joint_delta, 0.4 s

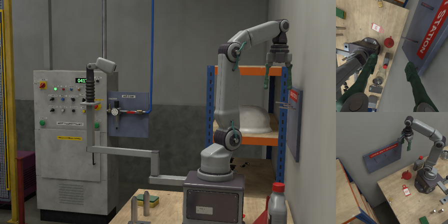R joints 51 -5 77 1 108 -52, 173 -210 1433, 1 1 -100, 1 -100 0, 69. Camera -1350 -97 1516, 97 19 -13, 20 -98 1

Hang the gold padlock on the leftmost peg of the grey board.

R443492559569432464493
